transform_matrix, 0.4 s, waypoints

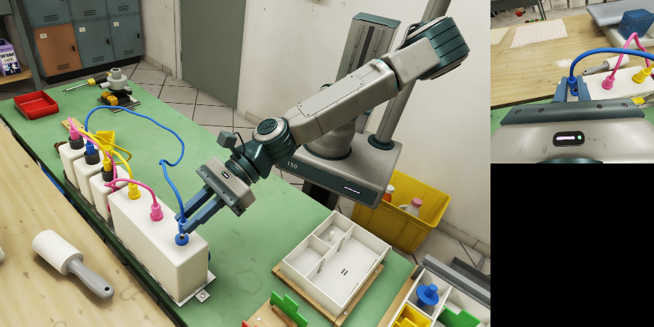R 694 -81 1038, 82 -31 -48, -35 -94 1, 17. Camera 1013 182 1502, -70 -35 -62, -51 86 9
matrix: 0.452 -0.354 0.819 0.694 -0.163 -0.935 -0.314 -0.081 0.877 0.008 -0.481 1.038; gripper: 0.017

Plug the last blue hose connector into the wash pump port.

matrix: 0.454 -0.354 0.818 0.695 -0.166 -0.935 -0.313 -0.082 0.876 0.006 -0.483 1.037; gripper: 0.000
